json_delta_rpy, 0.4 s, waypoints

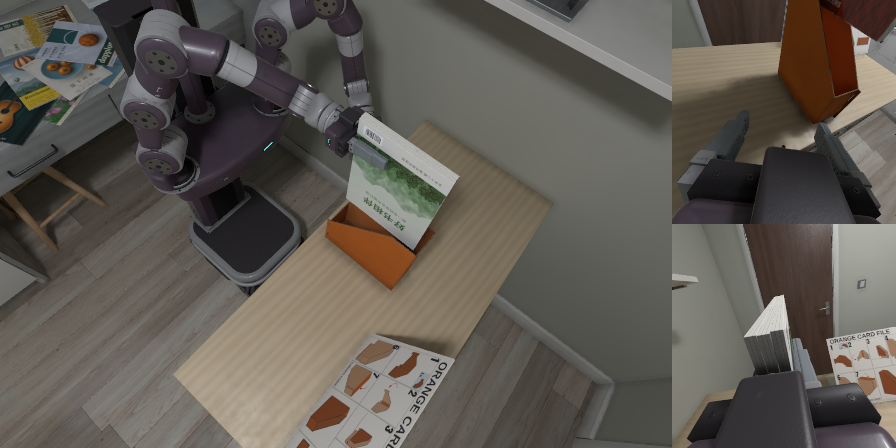R 544 37 437, 100 -2 6, -2 -100 -1, 25. L 432 219 138, 74 -49 -47, -55 -84 1, 94. Base. Camera 717 -399 1013, -23 40 -89, 76 64 9

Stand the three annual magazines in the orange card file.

{"right": {"position": {"x": 15.5, "y": -1.1, "z": -105.5}, "rotation": {"roll": -0.4, "pitch": 0.3, "yaw": -0.3}, "grip": 0.00}, "left": {"position": {"x": -0.2, "y": -0.1, "z": 0.1}}, "base": {"forward": -0.1, "left": 0.0, "turn_left": 0.0}}
